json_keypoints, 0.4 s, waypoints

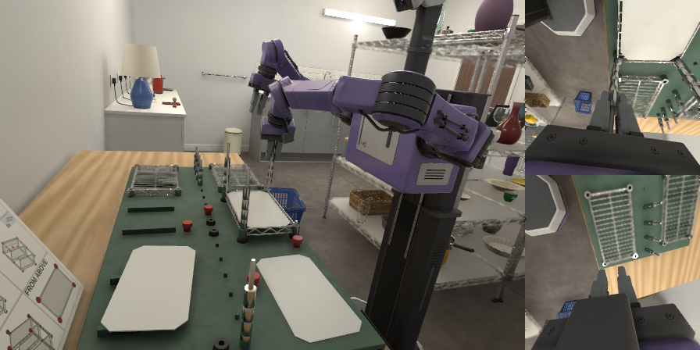R 443 -296 263, 21 0 -98, 98 3 21, 20. L 436 -67 161, -7 -42 -91, 99 -16 0, 16. Base. Camera 728 832 407, -27 -91 -32, -96 25 10
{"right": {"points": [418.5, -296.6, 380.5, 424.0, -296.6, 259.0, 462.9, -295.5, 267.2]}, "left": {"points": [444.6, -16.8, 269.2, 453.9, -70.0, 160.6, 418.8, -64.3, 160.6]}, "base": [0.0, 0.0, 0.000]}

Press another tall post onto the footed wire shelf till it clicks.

{"right": {"points": [418.5, -296.7, 380.5, 423.9, -296.7, 258.9, 462.9, -295.6, 267.2]}, "left": {"points": [444.8, -16.9, 255.9, 446.4, -69.0, 147.4, 426.7, -65.8, 147.4]}}
